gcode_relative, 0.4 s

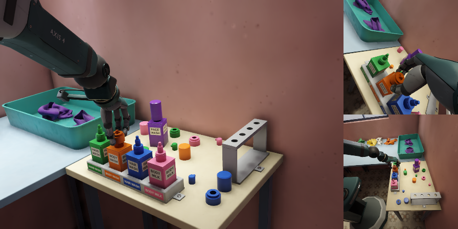R 509 230 923, 0 3 -100, 92 39 1, 38, tips 16 19 124, 25 71 126, 6 73 124. Base. Camera 7 -395 1269, 71 61 -35, 63 -78 -7

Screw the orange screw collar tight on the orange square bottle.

G91 G1 X-2.8 Y1.9 Z-0.6 A-27.7 B-12.9 C40.1 S39.0
M100 (thumb) -1.0 1.8 -0.1
M100 (index) -0.9 2.7 0.1
M100 (middle) 0.0 0.7 1.0
